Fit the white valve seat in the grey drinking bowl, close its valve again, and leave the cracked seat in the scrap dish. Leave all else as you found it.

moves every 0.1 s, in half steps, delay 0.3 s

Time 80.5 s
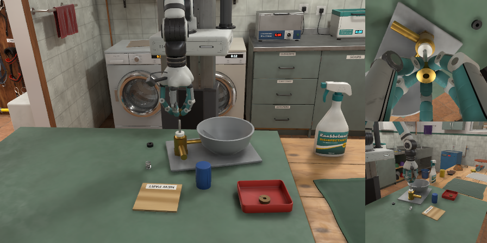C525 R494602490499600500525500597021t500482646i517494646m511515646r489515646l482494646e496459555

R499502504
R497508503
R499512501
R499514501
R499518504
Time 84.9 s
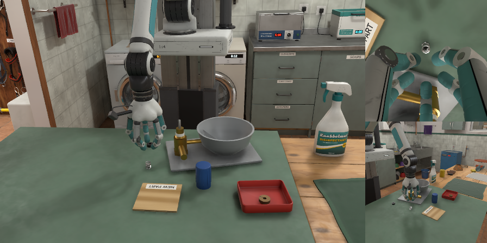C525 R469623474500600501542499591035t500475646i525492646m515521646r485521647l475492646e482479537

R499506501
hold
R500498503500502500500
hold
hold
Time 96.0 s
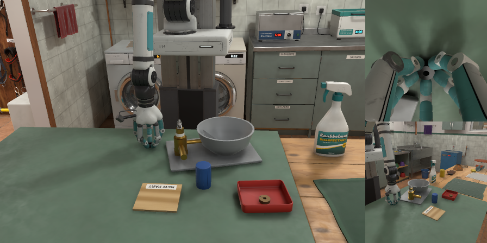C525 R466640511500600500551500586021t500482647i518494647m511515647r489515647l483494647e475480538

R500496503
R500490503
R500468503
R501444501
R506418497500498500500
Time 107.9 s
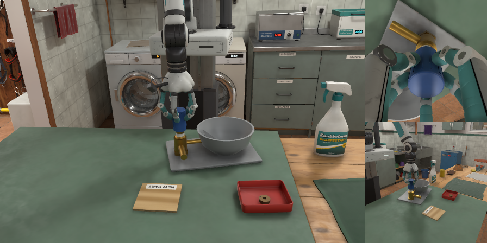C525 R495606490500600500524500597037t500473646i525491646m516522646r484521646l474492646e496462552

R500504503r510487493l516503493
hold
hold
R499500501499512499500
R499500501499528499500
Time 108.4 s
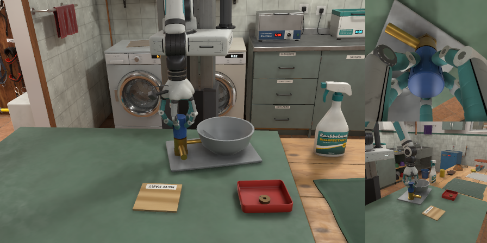C525 R495611490500600500524500597037t500473646i525491646m516522646r485521646l474491646e496465548

R497500503500558500500
R499500501500588500500
R500500503500602500500
R499500504500604500500t500513494i485507492
R497500503500602500500
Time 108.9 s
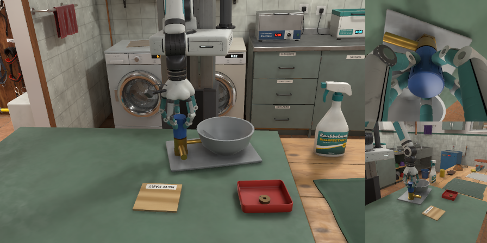C525 R495612490500600500546500589037t500473646i525491646m516522646r485522646l474492646e495465548

R497500503500602500500
R500500503500604500500
R500500503499602499500
R499500504499602499500
R499500504500604500500
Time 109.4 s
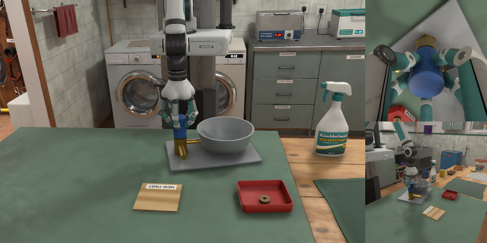C525 R495612490500600500599501512037t500473646i525491646m516522646r485522646l474492646e496465548

R499500501500604500500
R499500501500602500500
R499500504500602500500
R500500503500602500500
R500500503499602499500
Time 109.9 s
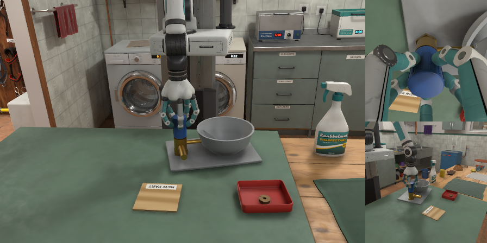C525 R495612490499600500566500425037t500473646i525491646m516522646r485521646l474492646e496465548

R499500504499602499500
R497500503500604500500
R499500501501604499500
R500500503499602499500
R500500503499602499500
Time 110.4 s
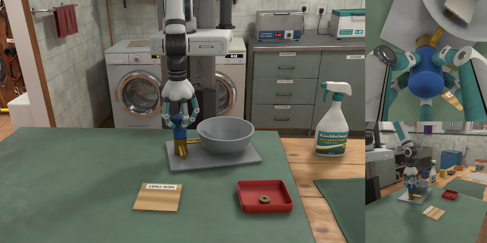C525 R495612490499600500466500406037t500473646i525491646m516522646r485522646l474492646e496465548

R500500503500602500500
R499500501500604500500
R499500501500604500500m491484491l516502492
R500500503499602499500
R500500503499602499500
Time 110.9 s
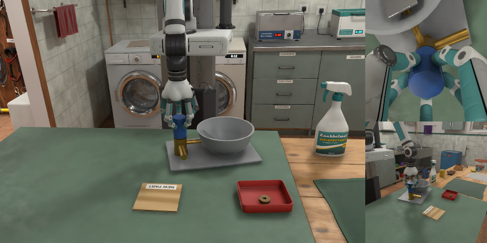C525 R495612490500600500403500475037t500473646i525492646m516522646r485522646l474492646e496465548

R499500501500604500500
R499500501500604500500
R499500501499602499500i486508493r509486492l516501493
R499500501499602499500
R499500501500576500500
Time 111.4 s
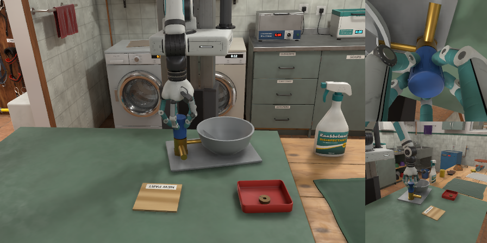C525 R495612490500600500419500559037t500473646i525491646m516522646r485522646l474492646e495465548

R499500501500534500500
hold
hold
R499498501500500500500
hold
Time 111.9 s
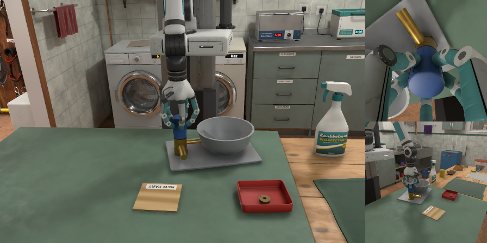C525 R495612490500600500479500598037t500473646i526492646m516522646r485521646l475491646e495465548

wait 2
R499498501499498499500t500510496i488506495m492487494r508489495l513502495
R499498501500494500500t500504498i495502498m497495498r503496498l505501498
R499498501500492500500t500499500i500499500m501500500r500501500l499500500
R500500503500490500500i501500500m501500500
R499498504500488500500t500499500m501500500r500500499
R497498503500478500500i501500500r500500499l500499500
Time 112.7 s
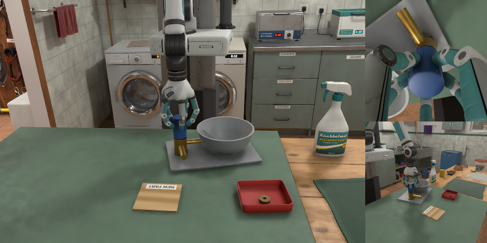C525 R495612490500600500477500597039t500473646i526492646m516523646r484522646l474491646e495465548

R499500501499446499500t500498500i502499500m502502500r499502500l498499500
R500498503499414499500t500497499i502499499m502502499r499503500l497499499
R497498503500400500500r499502500
R497498503500398500500t500499500i501500500l499500500
R499498501500396500500t500499501i501499501m500501501r499501501l499500501
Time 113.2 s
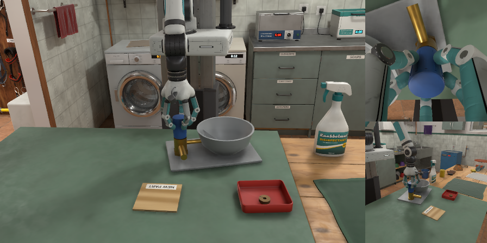C525 R495612490501600500447500585044t500470646i529491646m518524646r482524646l472490646e495465548

R499498501500396500500i502499501m500501501l499500501
R500498503500398500500
R499498504499398499500r499501500l499500500
R497498503499396499500
R497498503500396500500
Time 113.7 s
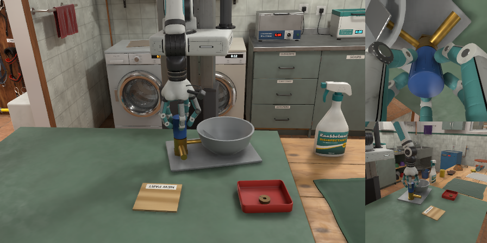C525 R495612490500600501400500504049t500467646i531490646m519526647r481526647l470490646e495465548

R499498501500398500500
R499498501500398500500
R499498501500398500500
R500500503500396500500
R500500503500396500500
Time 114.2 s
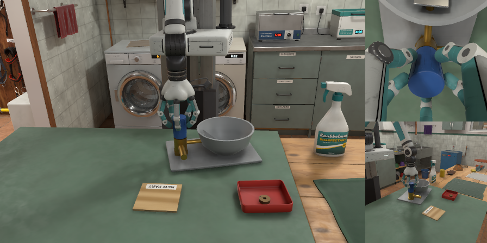C525 R495612490500600500441500419050t500467647i531490646m519526647r480527647l469490646e495465548

R497498503500398500500
R497498503500398500500
R499498504500396500500
R500498503500396500500
R499498501500398500500
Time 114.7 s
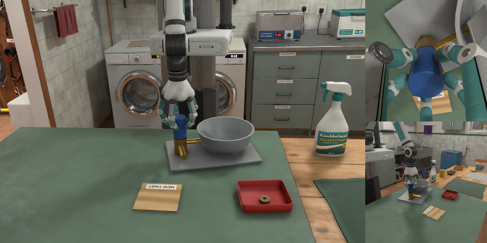C525 R495612490500600500534501406050t500467647i531490646m519526647r480527647l469490646e496465548

R499498501500398500500
R499498501499398499500
R499498501499396499500
R499498504500404500500
R499498504500440500500
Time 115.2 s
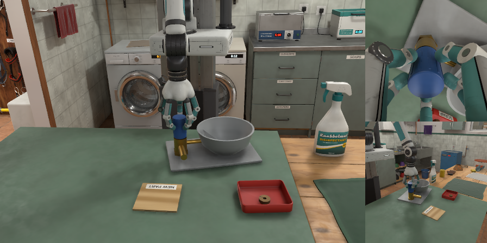C525 R495612490499600500594501466050t500467647i531490646m519526647r480527647l469490646e496465548

hold
hold
hold
Rt500503500i497501500m498497500r502497500l503501500
R499498501500504500500t500505500i496502500m497496500r503496500l504502500
